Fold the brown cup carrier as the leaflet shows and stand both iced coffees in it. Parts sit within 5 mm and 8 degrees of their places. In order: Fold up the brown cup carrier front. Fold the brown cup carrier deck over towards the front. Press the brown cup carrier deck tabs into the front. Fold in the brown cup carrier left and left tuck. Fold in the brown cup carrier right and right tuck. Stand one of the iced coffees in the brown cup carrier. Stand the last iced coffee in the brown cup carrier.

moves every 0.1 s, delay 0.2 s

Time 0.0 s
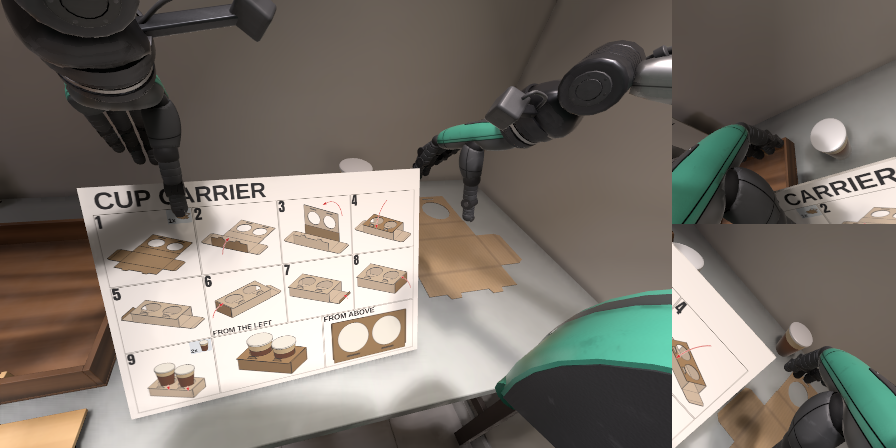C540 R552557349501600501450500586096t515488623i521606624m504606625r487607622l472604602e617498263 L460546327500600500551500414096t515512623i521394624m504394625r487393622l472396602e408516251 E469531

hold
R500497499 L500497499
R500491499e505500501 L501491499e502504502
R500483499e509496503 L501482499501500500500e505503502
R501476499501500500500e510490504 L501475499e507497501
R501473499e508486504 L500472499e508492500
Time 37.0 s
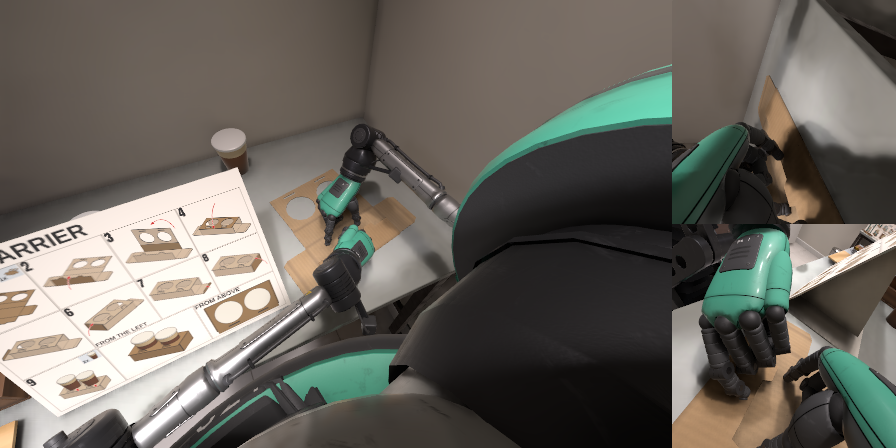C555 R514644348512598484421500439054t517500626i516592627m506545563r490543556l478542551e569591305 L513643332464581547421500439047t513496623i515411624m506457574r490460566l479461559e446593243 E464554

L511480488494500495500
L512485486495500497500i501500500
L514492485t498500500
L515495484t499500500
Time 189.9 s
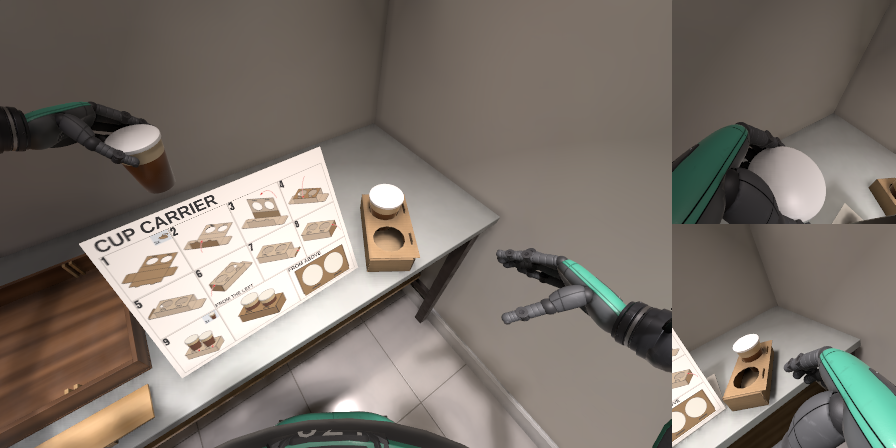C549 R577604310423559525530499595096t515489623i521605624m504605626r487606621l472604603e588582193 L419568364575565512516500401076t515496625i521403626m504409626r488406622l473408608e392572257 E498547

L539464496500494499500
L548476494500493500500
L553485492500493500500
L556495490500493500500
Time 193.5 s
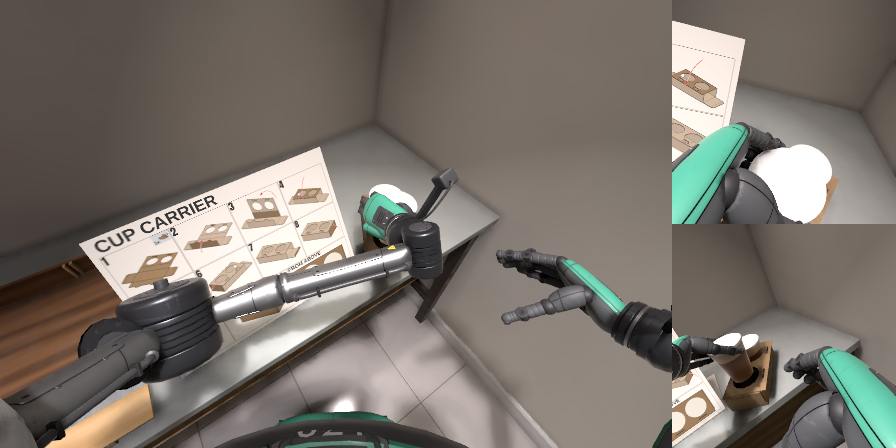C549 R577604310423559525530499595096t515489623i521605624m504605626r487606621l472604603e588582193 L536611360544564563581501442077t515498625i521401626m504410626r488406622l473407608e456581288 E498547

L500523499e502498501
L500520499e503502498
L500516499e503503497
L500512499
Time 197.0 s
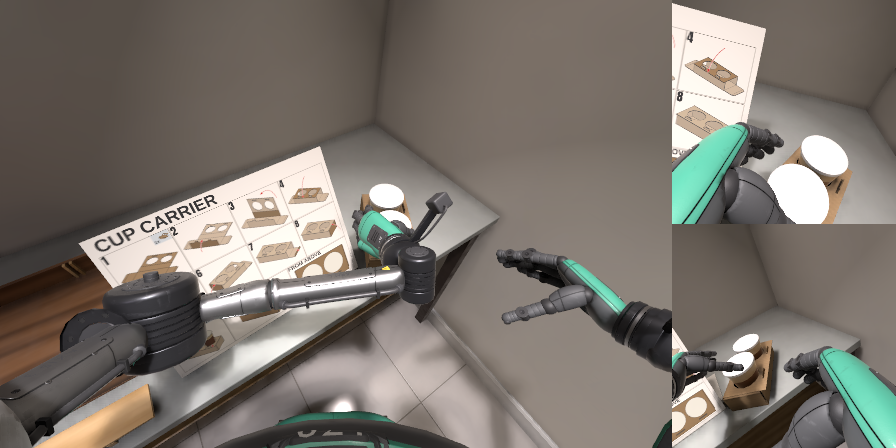C549 R577604310423559525530499595096t515489623i521605624m504605626r487606621l472604603e588582193 L533611351544564563582501442096t515512623i521394624m504393625r488393622l473399604e451581289 E498547

L503470474
L505469474
L504477479
L502488489
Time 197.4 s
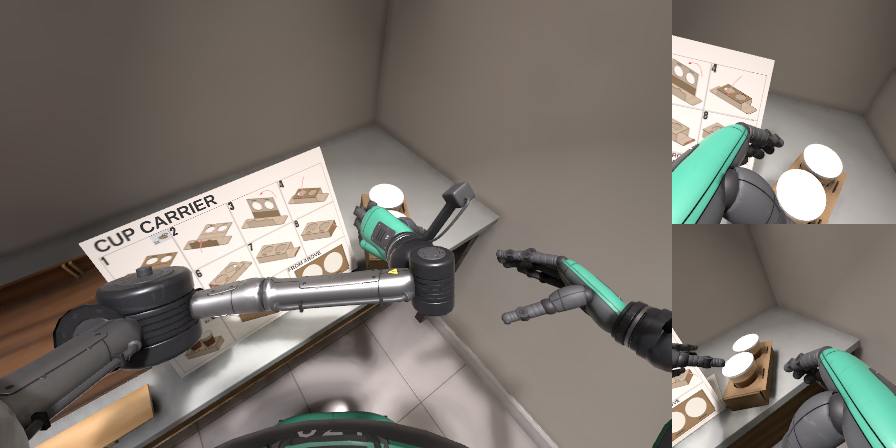C549 R577604310423559525530499595096t515489623i521605624m504605626r487606621l472604603e588582193 L534598341543565563582502442096t515512623i521394624m504393625r488393622l473399604e451580290 E498547

hold
hold
hold
hold
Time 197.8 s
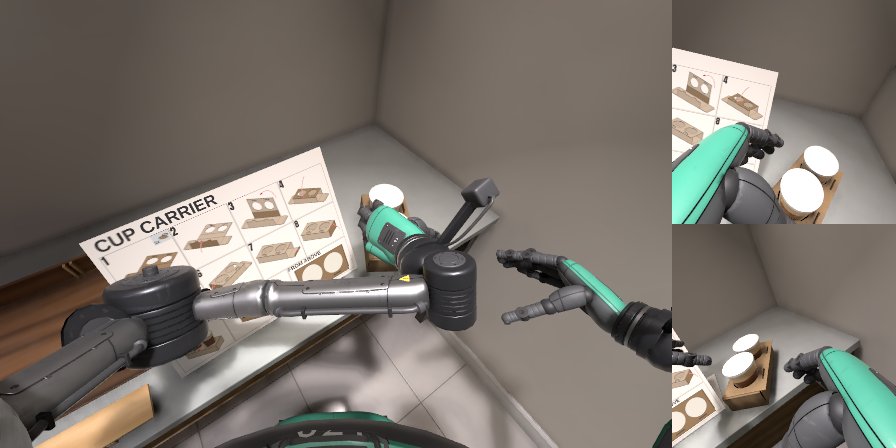C549 R577604310423559525530499595096t515489623i521605624m504605626r487606621l472604603e588582193 L535594337543565563582502442096t515512623i521394624m504393625r488393622l473399604e452580290 E498547

hold
hold
hold
hold
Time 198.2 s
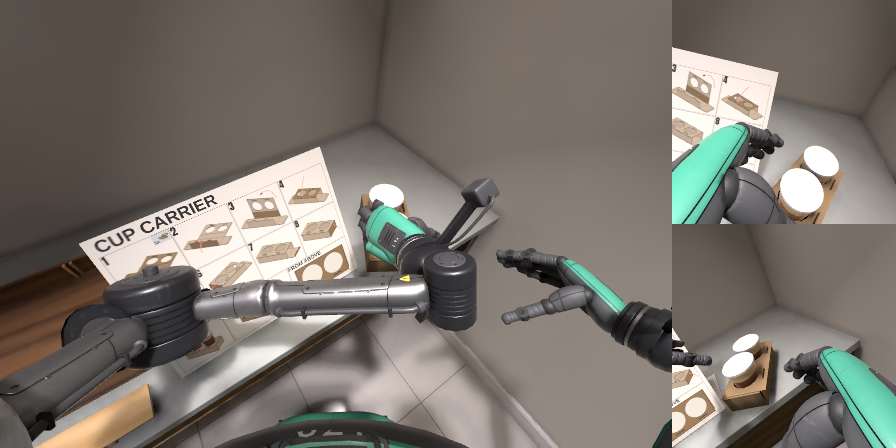C549 R577604310423559525530499595096t515489623i521605624m504605626r487606621l472604603e588582193 L535594337543564563582502442096t515512623i521394624m504393625r488393622l473399604e452580290 E498547

hold
hold
hold
hold
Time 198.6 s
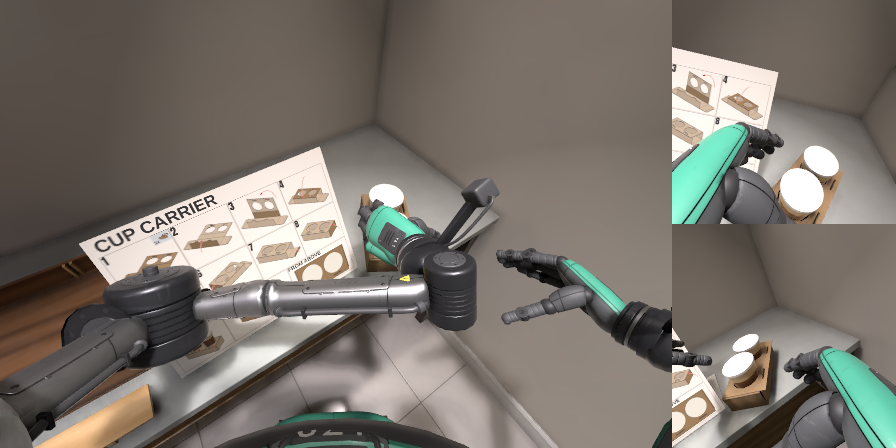C549 R577604310423559525530499595096t515489623i521605624m504605626r487606621l472604603e588582193 L535594337543564563582502442096t515512623i521394624m504393625r488393622l473399604e452580290 E498547

done
